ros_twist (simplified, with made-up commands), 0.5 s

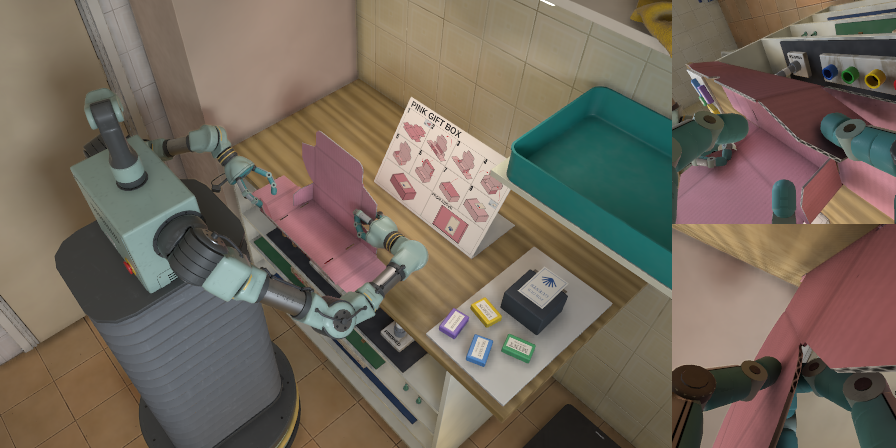R 541 -140 901, 5 98 -20, -99 7 9, 0, tips 0 -10 144, 3 4 141, -7 4 143. L 382 117 880, 14 -81 -57, -22 54 -82, 55, tips 0 36 147, 31 -18 146, -31 -18 146. Base. Camera -184 -1024 2191, 38 53 -76, 77 -63 -5

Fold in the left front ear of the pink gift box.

right_twist: {linear: {x: 0.000, y: 0.000, z: 0.000}, angular: {x: 0.00, y: 0.00, z: 0.00}}
right_gripper: {position: 0.007}
right_thumb: {thumb_x: 0.000, thumb_y: 0.000, thumb_z: 0.000}
right_index: {index_x: 0.000, index_y: 0.000, index_z: 0.000}
right_middle: {middle_x: 0.000, middle_y: 0.000, middle_z: 0.000}
left_twist: {linear: {x: 0.032, y: -0.128, z: 0.026}, angular: {x: 0.02, y: -0.11, z: -0.16}}
left_gripper: {position: 0.055}
left_thumb: {thumb_x: 0.000, thumb_y: 0.000, thumb_z: 0.000}
left_index: {index_x: 0.000, index_y: 0.000, index_z: 0.000}
left_middle: {middle_x: 0.000, middle_y: 0.000, middle_z: 0.000}
cmd_vel: {linear: {x: 0.000, y: 0.000}, angular: {z: 0.000}}
